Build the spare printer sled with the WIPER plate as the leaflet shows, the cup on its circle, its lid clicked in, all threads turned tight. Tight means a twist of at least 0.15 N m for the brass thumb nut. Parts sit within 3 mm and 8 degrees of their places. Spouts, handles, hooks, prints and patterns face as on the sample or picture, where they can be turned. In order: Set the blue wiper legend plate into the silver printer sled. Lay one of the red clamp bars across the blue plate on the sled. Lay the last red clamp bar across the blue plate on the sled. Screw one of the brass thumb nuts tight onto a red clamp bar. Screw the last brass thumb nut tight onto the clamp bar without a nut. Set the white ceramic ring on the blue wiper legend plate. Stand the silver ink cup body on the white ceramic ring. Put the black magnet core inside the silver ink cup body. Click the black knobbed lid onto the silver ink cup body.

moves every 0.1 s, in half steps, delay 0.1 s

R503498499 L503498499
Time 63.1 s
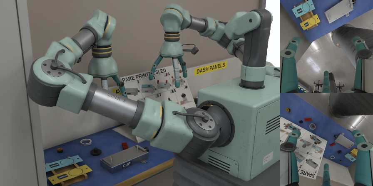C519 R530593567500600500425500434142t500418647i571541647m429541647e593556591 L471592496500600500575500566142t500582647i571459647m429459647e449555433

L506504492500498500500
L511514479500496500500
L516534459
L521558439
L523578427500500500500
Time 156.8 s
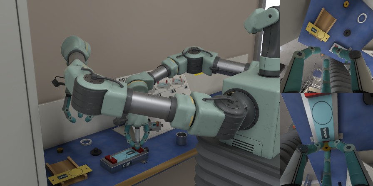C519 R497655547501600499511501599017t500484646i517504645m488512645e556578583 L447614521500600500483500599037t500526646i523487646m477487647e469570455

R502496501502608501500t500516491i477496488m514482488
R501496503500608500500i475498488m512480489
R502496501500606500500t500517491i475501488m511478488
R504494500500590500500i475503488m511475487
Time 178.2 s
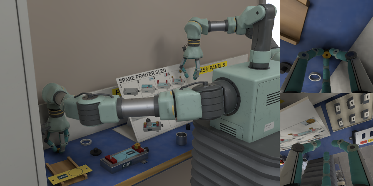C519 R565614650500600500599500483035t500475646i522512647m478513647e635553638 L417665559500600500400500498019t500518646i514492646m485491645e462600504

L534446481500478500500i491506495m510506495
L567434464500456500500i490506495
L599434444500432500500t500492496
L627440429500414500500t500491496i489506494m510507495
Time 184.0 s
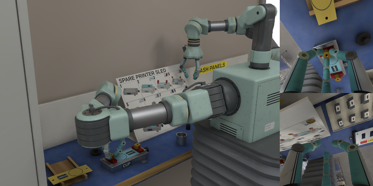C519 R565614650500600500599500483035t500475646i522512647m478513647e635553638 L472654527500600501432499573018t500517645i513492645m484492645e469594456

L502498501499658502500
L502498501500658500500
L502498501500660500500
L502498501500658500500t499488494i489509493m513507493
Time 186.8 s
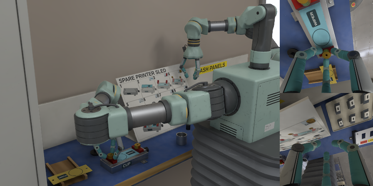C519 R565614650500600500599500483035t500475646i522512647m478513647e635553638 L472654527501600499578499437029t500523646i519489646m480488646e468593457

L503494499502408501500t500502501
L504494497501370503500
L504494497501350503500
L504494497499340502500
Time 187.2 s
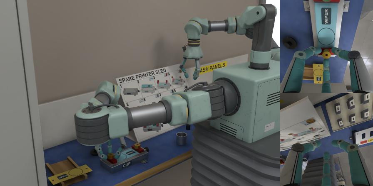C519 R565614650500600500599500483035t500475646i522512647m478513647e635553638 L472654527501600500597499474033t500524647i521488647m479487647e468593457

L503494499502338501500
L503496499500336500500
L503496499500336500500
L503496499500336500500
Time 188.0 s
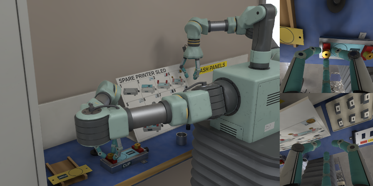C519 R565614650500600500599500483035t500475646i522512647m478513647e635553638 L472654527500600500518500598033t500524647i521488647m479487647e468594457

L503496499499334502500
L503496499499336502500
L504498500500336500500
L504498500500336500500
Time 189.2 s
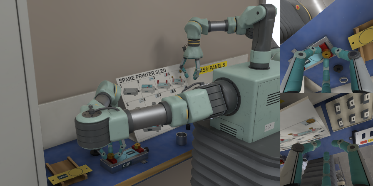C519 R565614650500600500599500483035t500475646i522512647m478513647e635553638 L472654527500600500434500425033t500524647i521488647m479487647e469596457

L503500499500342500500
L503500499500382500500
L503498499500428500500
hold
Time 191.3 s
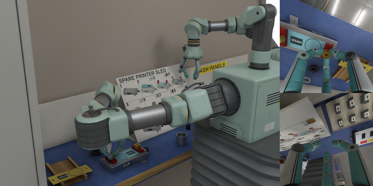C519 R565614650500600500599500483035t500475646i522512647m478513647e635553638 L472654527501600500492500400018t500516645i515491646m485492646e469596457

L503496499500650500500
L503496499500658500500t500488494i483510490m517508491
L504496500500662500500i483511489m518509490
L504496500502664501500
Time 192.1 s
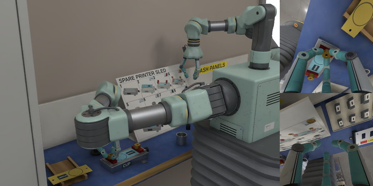C519 R565614650500600500599500483035t500475646i522512647m478513647e635553638 L472654527500600500400500497018t500517646i515492646m485492646e468595457

L504496500499664502500
L503496499500664500500
L503496499500664500500
L503496499500664500500e496492503
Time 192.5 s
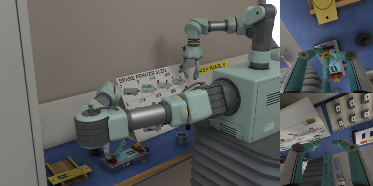C519 R565614650500600500599500483035t500475646i522512647m478513647e635553638 L472654527500600500430500571018t500517646i515492646m485492646e468595457

L503496499500664500500
L503496499500664500500
L504496497500664500500
L504496497500664500500i482509490m517508491
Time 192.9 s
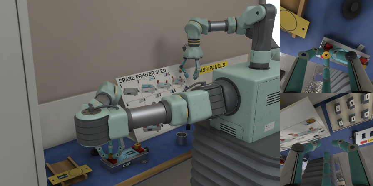C519 R565614650500600500599500483035t500475646i522512647m478513647e635553638 L472654527500600500506500600018t500517646i515492646m485492646e468594457

L504496497500664500500
L503496499500664500500
L503496499500664500500
L503496499500664500500
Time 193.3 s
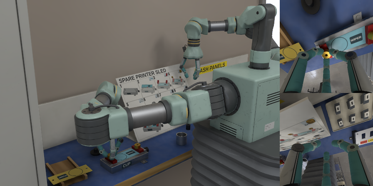C519 R565614650500600500599500483035t500475646i522512647m478513647e635553638 L472654527500600500584500555018t500517646i515492646m485492646e468594457

L503496499500664500500
L503496499500664500500
L503496499500656500500
L503496499500618500500
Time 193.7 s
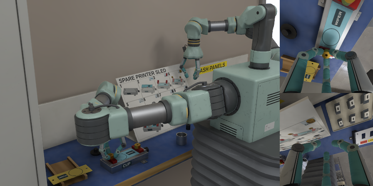C519 R565614650500600500599500483035t500475646i522512647m478513647e635553638 L472654527500600500597500476018t500516646i515492646m485492646e468593457

hold
hold
hold
hold
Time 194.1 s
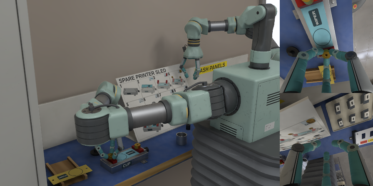C519 R565614650500600500599500483035t500475646i522512647m478513647e635553638 L472654527500600500580500440018t500516645i515492646m485492646e468593457

hold
Lt500490496i486508493m513505494
Lt500497499i495503498m505502498
Lt500501500i501500500m499500500
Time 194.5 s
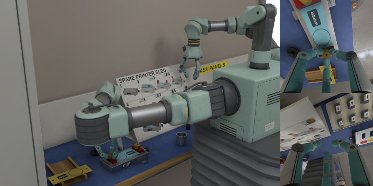C519 R565614650500600500599500483035t500475646i522512647m478513647e635553638 L472654527500600500579500439018t500517646i515492646m485492646e468593457

Lt500502500i502499500m498499500
Lt500503500i502499500m497499500
Lt500504500i503498500m497498500
Lt500505500i504497500m496497500
hold
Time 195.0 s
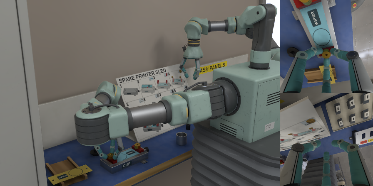C519 R565614650500600500599500483035t500475646i522512647m478513647e635553638 L472654527500600500579500439028t500522646i519489646m481489646e468593457

hold
hold
L503496499500494500500t500501500
L503496499500454500500
L503494499500410500500
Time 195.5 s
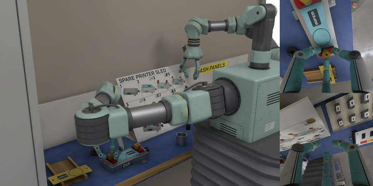C519 R565614650500600500599500483035t500475646i522512647m478513647e635553638 L472654527500600500580500440033t500524646i521488647m479488646e468593457

L503494499500370500500
L503494499500350500500
L503494499500342500500
L503496499500338500500e496498504
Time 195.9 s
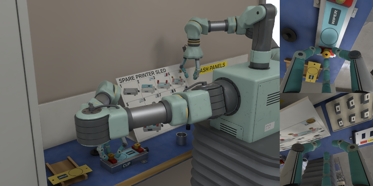C519 R565614650500600500599500483035t500475646i522512647m478513647e635553638 L472654527501600500600499496033t500525646i521488647m479488646e468594457

L503496499499338502500
L504498500499336502500
L504498500499336502500
L504496500500336500500
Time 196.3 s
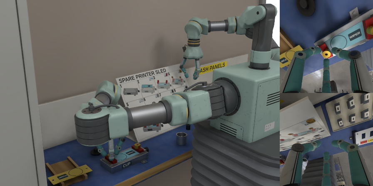C519 R565614650500600500599500483035t500475646i522512647m478513647e635553638 L472654527500600500563500577033t500525646i521488647m479488646e468594457

L503496499500338500500
L503496499500338500500
L503496499500338500500
L503498499500336500500
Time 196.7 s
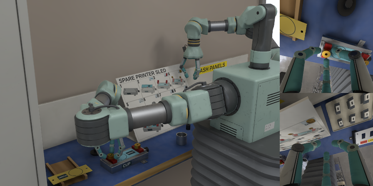C519 R565614650500600500599500483035t500475646i522512647m478513647e635553638 L472654527500600500496500600033t500525646i521488647m479488646e468594457

L502498501499336502500
L502498501499336502500
L502498501499336502500
L503496499500336500500
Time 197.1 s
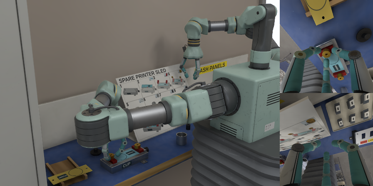C519 R565614650500600500599500483035t500475646i522512647m478513647e635553638 L472654527500600500424500565033t500525646i521488647m479488646e468595457

L503498499500338500500
L503496499500338500500e496498503
L503498499500338500500
L503496499500336500500
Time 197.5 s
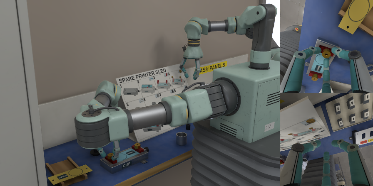C519 R565614650500600500599500483035t500475646i522512647m478513647e635553638 L472654527500600500401500488033t500525646i521488647m479488646e468596457

L503498499500336500500
L503500499500336500500
L503500499500336500500
L503500499500344500500
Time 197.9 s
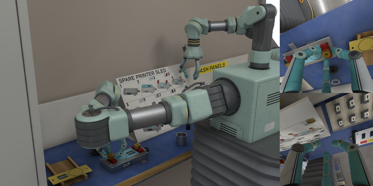C519 R565614650500600500599500483035t500475646i522512647m478513647e635553638 L472654527501600500442500419033t500525646i521488647m479488646e468595457

L503498499500382500500
hold
hold
hold
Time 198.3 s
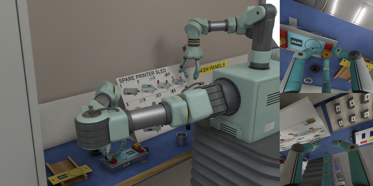C519 R565614650500600500599500483035t500475646i522512647m478513647e635553638 L472654527501600500497500400033t500525646i521488647m479488646e469596457

hold
hold
Lt500497500i497502500m503502500
Lt500491500i496503500
Lm503502500
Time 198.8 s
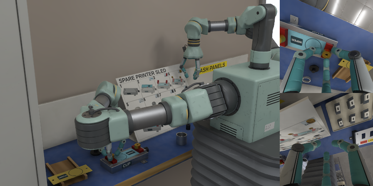C519 R565614650500600500599500483035t500475646i522512647m478513647e635553638 L472654527501600500499500400030t500523646i520488647m480489646e469596457

Lt500496500i496503500m504502500
Lt500501500i496502500
Li496502500m504502500
Lt500497499i497502498m503501499
Lt500491496i490505494m509505495
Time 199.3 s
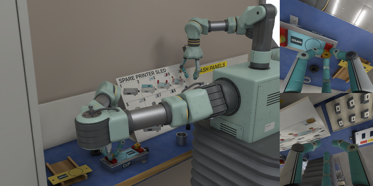C519 R565614650500600500599500483035t500475646i522512647m478513647e635553638 L472654527501600500499500400021t500519646i516491647m484491647e469596457

L503498499t500486494i485508491m515508491
Li484509491m516509491
L503496499499506502500t500487494i484509491
L503496499499546502500
L503496499500590500500t500487494i483509491m515510491
L503496499500630500500m516510491
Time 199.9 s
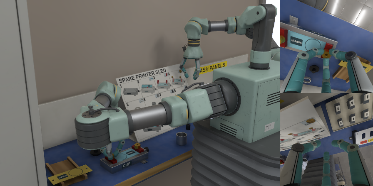C519 R565614650500600500599500483035t500475646i522512647m478513647e635553638 L472654527500600500496500400018t500517646i514492646m485491646e468596457

L502496501500650500500i483509490m516510490
L502498501500658500500t500486493i483510490m517510490
L502498501500662500500
L502498501500664500500
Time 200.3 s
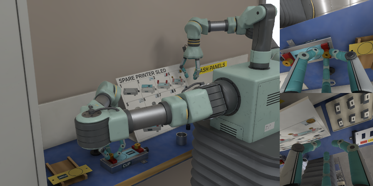C519 R565614650500600500599500483035t500475646i522512647m478513647e635553638 L472654527500600500426500432018t500517646i514492646m485491646e468596457

L504496500500664500500
L504496500502664501500
L504496500502664501500
L504498500500664500500
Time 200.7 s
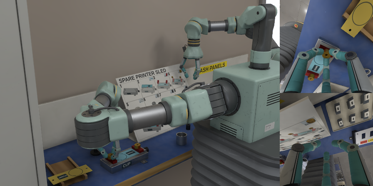C519 R565614650500600500599500483035t500475646i522512647m478513647e635553638 L472654527500600500400500508018t500517646i514492646m485491646e468595457

L504498500500664500500
L504498500500664500500
L504498500500664500500
L504498500500664500500e496492504
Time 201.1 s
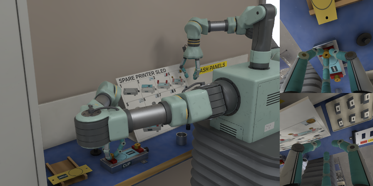C519 R565614650500600500599500483035t500475646i522512647m478513647e635553638 L472654527500600500431500572018t500517646i514492646m485491646e468595457

L504498500500664500500
L504496500500664500500
L504498500500662500500
L503498499500662500500
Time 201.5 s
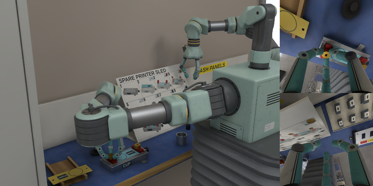C519 R565614650500600500599500483035t500475646i522512647m478513647e635553638 L472654527500600500507500600018t500516646i514492646m485491646e468594457

L503498499500664500500
L504498497500664500500
L504498497500664500500
L503498499500664500500
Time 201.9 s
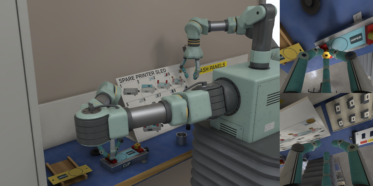C519 R565614650500600500599500483035t500475646i522512647m478513647e635553638 L472655527500600500578500563017t500516646i514492646m485491646e468594457

L503498499500664500500
L503498499500664500500
L503498499500656500500
L503498499500616500500
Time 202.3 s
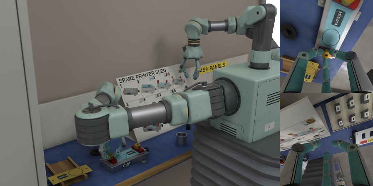C519 R565614650500600500599500483035t500475646i522512647m478513647e635553638 L472655527500600500597500475017t500516646i514492646m485491646e468593457

L503498499500572500500
hold
hold
Li483509490
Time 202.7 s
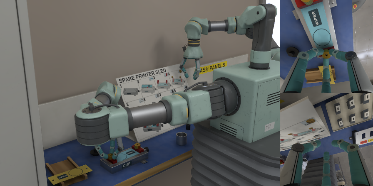C519 R565614650500600500599500483035t500475646i522512647m478513647e635553638 L472655527501600500580500439017t500516646i514492646m485491646e468593457

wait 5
L502498501
hold
hold
Lt500489495i487507493m513508493
Lt500496498i496502498m504503498
Lt500501500i501500500m499500500
Lt500502500i502499500m498499500
Lt500503500i503498500m498498500
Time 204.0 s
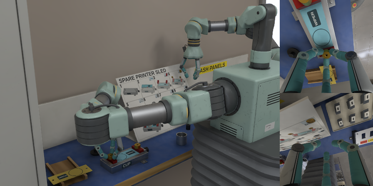C519 R565614650500600500599500483035t500475646i522512647m478513647e635553638 L472655527501600500579500438021t500518646i515491646m484491646e468593457

Lt500504500i503498500m497498500
Lt500505500i505497500m496498500
hold
Li503498501m498499501
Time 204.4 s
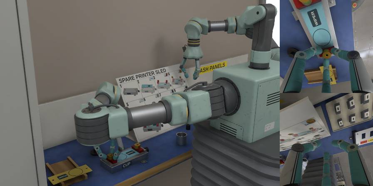C519 R565614650500600500599500483035t500475646i522512647m478513647e635553638 L472655527501600500578500438031t500524646i520489646m480488646e468593457

hold
L503498499500492500500
L503496499500454500500
L503496499500408500500
L503494499500370500500
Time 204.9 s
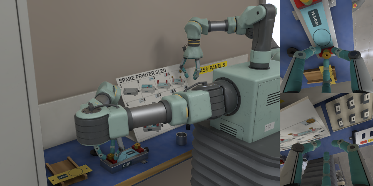C519 R565614650500600500599500483035t500475646i522512647m478513647e635553638 L472655527501600500581500441033t500524646i521487647m479488647e468593457

L503492499499350502500
L503494499499342502500
L503494499500338500500e496500507
L503496499500338500500
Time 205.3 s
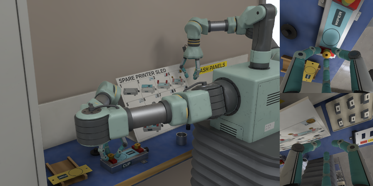C519 R565614650500600500599500483035t500475646i522512647m478513647e635553638 L472654527500600500599500516033t500524646i521487647m479488647e468594457

L503496499500336500500
L503496499500336500500
L503498499500336500500
L503498499500336500500
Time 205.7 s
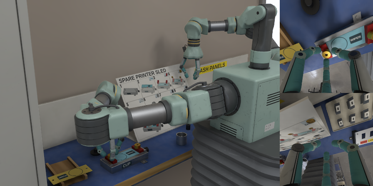C519 R565614650500600500599500483035t500475646i522512647m478513647e635553638 L472654527500600500564500577033t500524646i521487647m479488647e468594457

L503498499500336500500
L503498499499336502500
L503496499499338502500
L503496499499338502500
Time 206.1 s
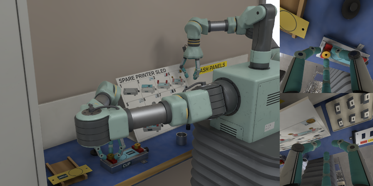C519 R565614650500600500599500483035t500475646i522512647m478513647e635553638 L472654527500600500486500599033t500524646i521487647m479488647e468595457

L503496499500338500500e497502505
L502496501500336500500
L503498499500336500500
L503498499500336500500
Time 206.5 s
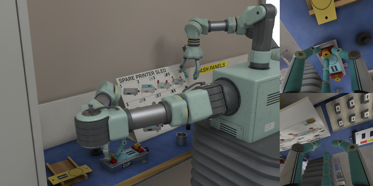C519 R565614650500600500599500483035t500475646i522512647m478513647e635553638 L472654527500600500418500557033t500524646i521487647m479488647e468595457

L503498499500336500500
L504498500500336500500
L503496499500336500500
L503498499500336500500
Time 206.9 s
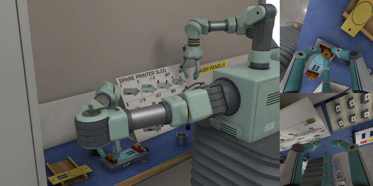C519 R565614650500600500599500483035t500475646i522512647m478513647e635553638 L472654527500600500402500478033t500524646i521487647m479488647e468595457

L503498499500336500500
L503500499500336500500e497500505
L503500499500344500500
L503500499500384500500
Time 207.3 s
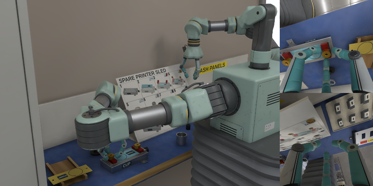C519 R565614650500600500599500483035t500475646i522512647m478513647e635553638 L472654527500600500451500413033t500524646i521487647m479488647e468596457

L503498499500428500500
hold
hold
hold
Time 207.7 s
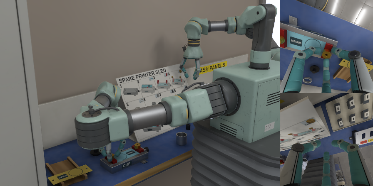C519 R565614650500600500599500483035t500475646i522512647m478513647e635553638 L472655527500600500499500400033t500524646i521487647m479488647e468596457

hold
hold
Lt500497501i496503500m504502500
L503494499t500491501i495503500m505503500
Lt500496501i495503500m505503500
